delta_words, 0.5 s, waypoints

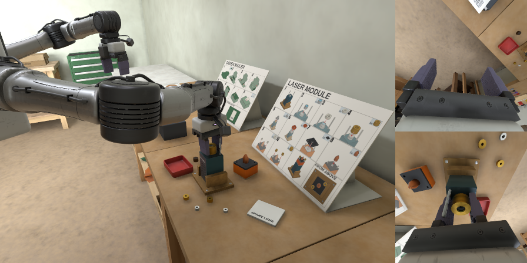R 19 369 708, 0 100 0, -84 0 -55, 34. L -324 165 998, 0 100 0, 77 0 -63, 94. Base. Camera 495, -2 40 91, 100 6 0

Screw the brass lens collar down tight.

R away 1 ccw 10 open 15 L right 0 B500500500
